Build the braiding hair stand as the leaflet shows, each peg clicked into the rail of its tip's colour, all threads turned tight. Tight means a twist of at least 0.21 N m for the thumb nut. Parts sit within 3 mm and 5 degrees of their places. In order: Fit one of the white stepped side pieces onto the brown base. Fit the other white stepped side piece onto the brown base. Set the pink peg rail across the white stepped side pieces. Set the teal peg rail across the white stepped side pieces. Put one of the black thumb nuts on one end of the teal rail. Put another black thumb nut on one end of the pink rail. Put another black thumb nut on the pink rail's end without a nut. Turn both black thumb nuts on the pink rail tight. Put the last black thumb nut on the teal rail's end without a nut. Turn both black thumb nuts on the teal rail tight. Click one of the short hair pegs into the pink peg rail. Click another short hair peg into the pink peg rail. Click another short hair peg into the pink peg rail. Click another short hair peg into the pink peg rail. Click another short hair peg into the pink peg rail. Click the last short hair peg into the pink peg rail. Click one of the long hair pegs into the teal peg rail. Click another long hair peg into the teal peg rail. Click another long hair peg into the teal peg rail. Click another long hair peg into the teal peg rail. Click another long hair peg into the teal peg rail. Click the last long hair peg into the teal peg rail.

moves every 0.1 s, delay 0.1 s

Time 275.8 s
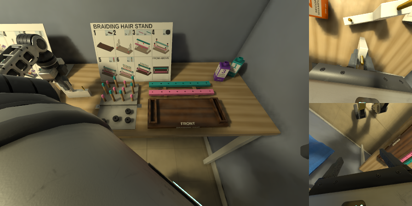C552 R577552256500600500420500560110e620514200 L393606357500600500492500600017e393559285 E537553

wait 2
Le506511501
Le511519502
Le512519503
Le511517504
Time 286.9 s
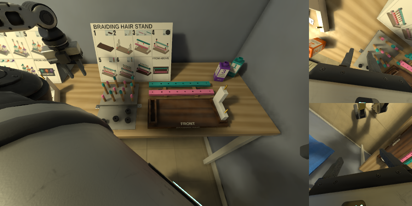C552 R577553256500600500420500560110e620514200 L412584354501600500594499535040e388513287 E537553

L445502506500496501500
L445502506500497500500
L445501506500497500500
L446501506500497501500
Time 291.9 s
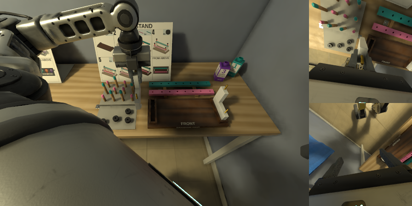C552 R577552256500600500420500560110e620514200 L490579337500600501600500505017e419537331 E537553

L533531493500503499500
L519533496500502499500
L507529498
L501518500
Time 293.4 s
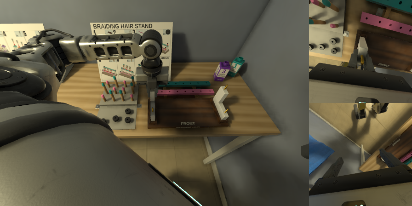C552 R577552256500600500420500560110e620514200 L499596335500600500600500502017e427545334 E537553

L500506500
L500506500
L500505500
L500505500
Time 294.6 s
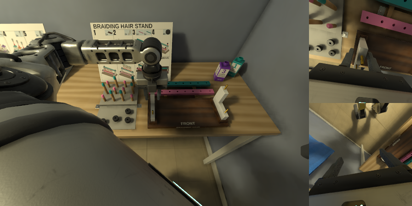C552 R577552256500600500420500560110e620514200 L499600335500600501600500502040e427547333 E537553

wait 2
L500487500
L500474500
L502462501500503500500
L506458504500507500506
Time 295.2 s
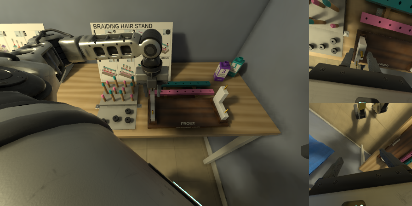C552 R577552256500600500420500560110e620514200 L499591335500600501600500500040e428544334 E537553

L515469510500517500500
L524487515500527501500
L531506520500537501500e533502510
L536519524500543500500
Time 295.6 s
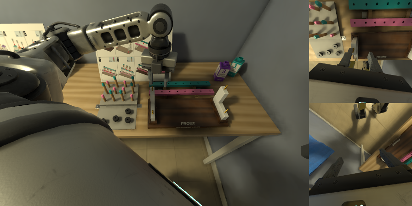C552 R577552256500600500420500560110e620514200 L509584341500600500593500463046e438543338 E537553

L538526525500545500500
L539528525500545500500
L538528525501546500500
L537529525501545499500
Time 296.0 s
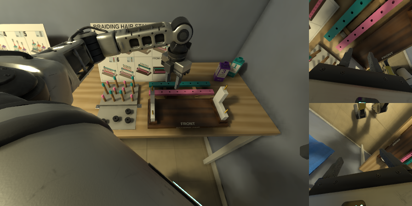C552 R577553256500600500420500560110e620514200 L525595351499600500550500413046e454547340 E537553

L534532522500540499500
L528535518500533500500
L517532512501521500500
L507526506501509499500
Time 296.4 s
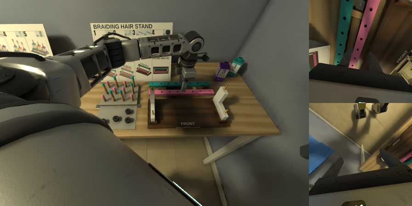C552 R577553256500600500420500560110e620514200 L537608359499600499504499400046e468551339 E537553

L501516502
hold
L500501500501500500500
hold
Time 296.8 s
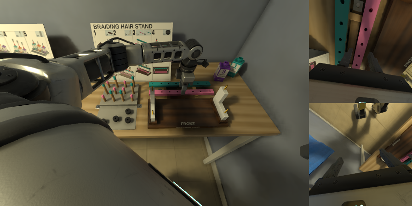C552 R577553256500600500420500560110e620514200 L537612359500600500502500400046e469552338 E537553

hold
hold
L501508500
L501516500
L500518500499501500500
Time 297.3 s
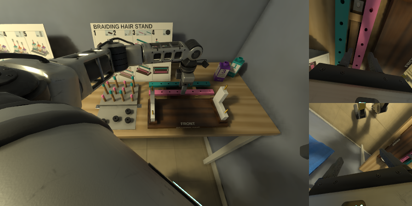C552 R577553256500600500420500560110e620514200 L537615359500600500502500400046e469554337 E537553

L500514501e502502499
L500509500
L500503500501500500460
L500500500500500500460
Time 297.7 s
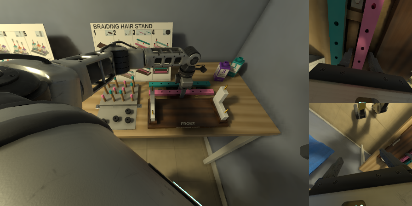C552 R577552256500600500420500560110e620514200 L537620359500600500501500400045e470554337 E537553

L500499500500500500468
hold
hold
L500500500
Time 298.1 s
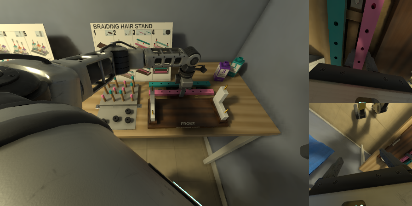C552 R577552256500600500420500560110e620514200 L537620359500600500501500400029e470554337 E537553

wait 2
L500486500
L500471500
L500457500
L500450499
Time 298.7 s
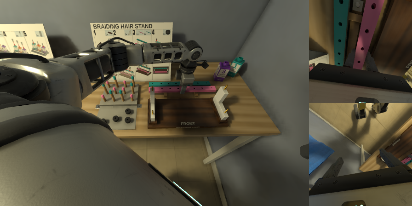C552 R577552256500600500420500560110e620514200 L537609359500600500501500400029e468550339 E537553

L500446495
L500447488
L501455476e498482504
L501465464e498486503
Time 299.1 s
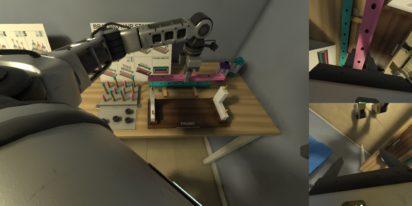C552 R577553256500600500420500560110e620514200 L538586352500600500501500400029e467542341 E537553

L501479453
L501492448
L501502446
L501510448e506501499
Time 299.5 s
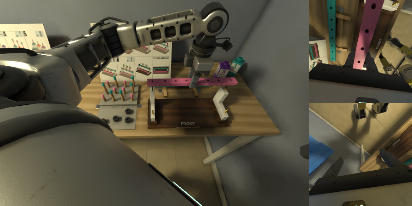C552 R577552256500600500420500560110e620514200 L538583330500600501501501400029e468542341 E537553

L501523458e507503498
L501533471e503512497
R500500500 L501534483e502516496
L501527493
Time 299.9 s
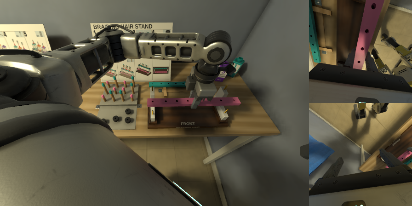C552 R577553256500600500420500560110e620514200 L538594319500600500501500400029e470546340 E537553

L500517498
L500509500
L500503501500499500500
hold
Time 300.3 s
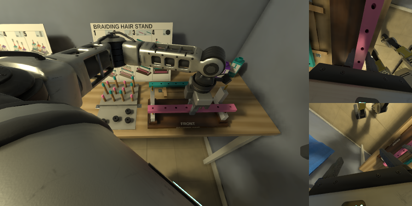C552 R577553256500600500420500560110e620514200 L538599318500600500502500400029e469549339 E537553

hold
L500499500
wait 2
L500500500
L500502501500501500500
L500504501
L499505500
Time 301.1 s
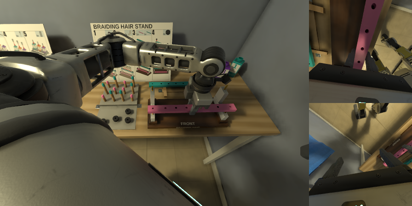C552 R577553256500600500420500560110e620514200 L538600319500600500501500400029e469549339 E537553

L499505500
L500505500
L500506500
L500506500
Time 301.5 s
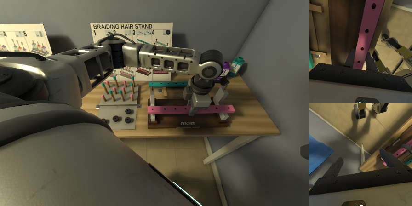C552 R577553256500600500420500560110e620514200 L538602319500600500501500400029e469550339 E537553

L500505500
L500505500
L500506500
L500506500
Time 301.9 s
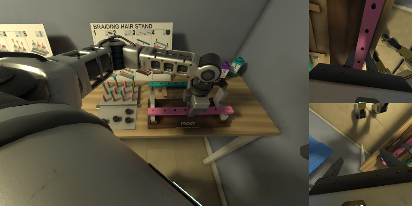C552 R577553256500600500420500560110e620514200 L538604319500600500501500400029e469551338 E537553

L500505500
L500505499
hold
hold
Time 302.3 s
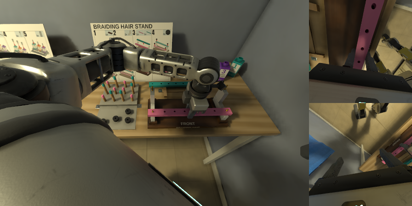C552 R577553256500600500420500560110e620514200 L538607319500600500501500400029e469552338 E537553

L500501500500500500517
hold
hold
hold
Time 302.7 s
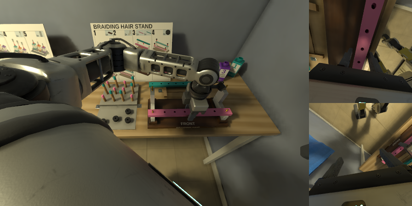C552 R577553256500600500420500560110e620514200 L538607319500600500501500400046e469552338 E537553

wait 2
L500486501
L500473504
L500473514
L500482526
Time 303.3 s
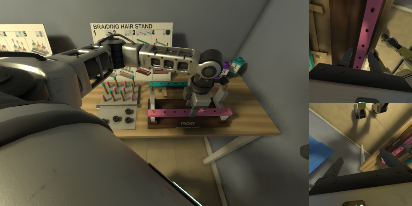C552 R577553256500600500420500560110e620514200 L538599321500600500501500400046e468548339 E537553

L499497540
L499509550
L499516553
L499517553
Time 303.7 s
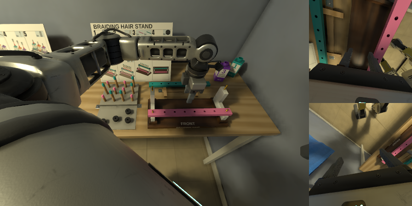C552 R577553256500600500420500560110e620514200 L538601341500600499501499400046e466547340 E537553

L499517553e504498500
L499517553
L499516553
L499516549
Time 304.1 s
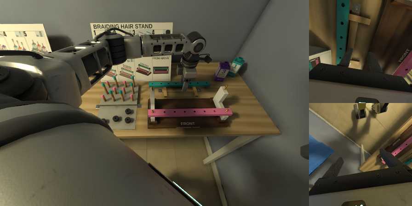C552 R577552256500600500420500560110e620514200 L537608364500600499501499400046e470547340 E537553

L500514538
L500511524
L501506511
hold
